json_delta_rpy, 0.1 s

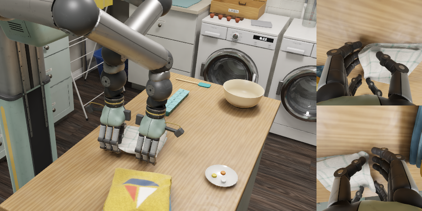R 545 -133 27, -3 -12 -99, 10 -99 11, 13, tips 0 -17 145, 23 14 146, 0 14 147, -23 14 146. L 421 -134 29, 5 -3 -100, -10 99 -4, 33, tips 0 25 145, 23 -25 146, 0 -26 146, -23 -26 146. Base. Camera 915 -909 708, -36 79 -50, 89 44 6

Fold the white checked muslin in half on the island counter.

{"right": {"position": {"x": 0.4, "y": -1.0, "z": 0.0}, "grip": 0.13, "ring": {"ring_x": 0.0, "ring_y": 1.0, "ring_z": 0.0}}, "left": {"position": {"x": -0.1, "y": -2.1, "z": 0.1}, "rotation": {"roll": -0.5, "pitch": 0.1, "yaw": 0.0}, "grip": 0.24, "thumb": {"thumb_x": 0.0, "thumb_y": -2.4, "thumb_z": -0.7}, "index": {"index_x": 0.0, "index_y": 1.7, "index_z": 0.1}, "middle": {"middle_x": 0.0, "middle_y": 2.0, "middle_z": 0.1}, "ring": {"ring_x": 0.0, "ring_y": 1.9, "ring_z": 0.4}}}
